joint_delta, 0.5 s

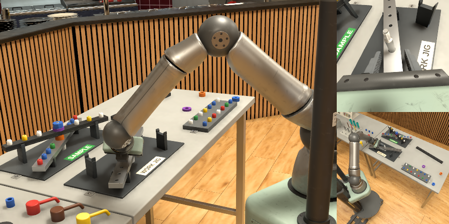R joints -57 40 -2 99 -62 63 -41, 492 335 844, 64 -47 -60, -64 -76 -9, 53. Torso joints 409. Base. Camera -646 965 1422, 78 -54 -33, -58 -81 -4

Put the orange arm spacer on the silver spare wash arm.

R507453506494517527450500 B500500500
